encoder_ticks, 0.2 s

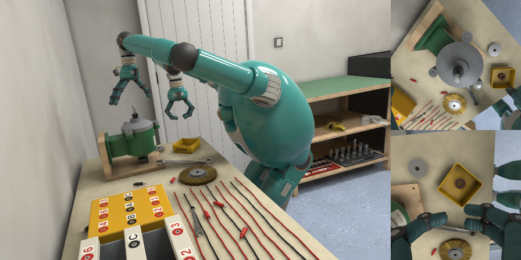R joints 140 57 -86 125 116 -80 -83, 351 -51 960, -1 -1 -100, -100 3 1, 22, tips 0 -20 130, 12 19 131, -12 19 131. L joints 142 37 -80 66 -71 102 -78, 551 1 1083, 9 3 -100, -75 -65 -9, 126, tips 0 98 129, 12 -98 132, -12 -98 131. Torso joints 380. Base. Camera 613 1166 1282, -25 -92 -29, -95 29 -12
3642,2691,1067,3470,3363,1141,1103,22,0,-20,130,12,19,131,-12,19,131,3660,2467,1137,2796,1239,3208,1163,126,0,98,129,12,-98,132,-12,-98,131,380,0,0,2048

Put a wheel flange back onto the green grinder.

3641,2691,1067,3469,3363,1141,1103,23,0,-20,130,12,20,131,-12,20,131,3660,2467,1137,2796,1239,3208,1163,126,0,102,126,12,-103,128,-12,-102,128,380,0,0,2048
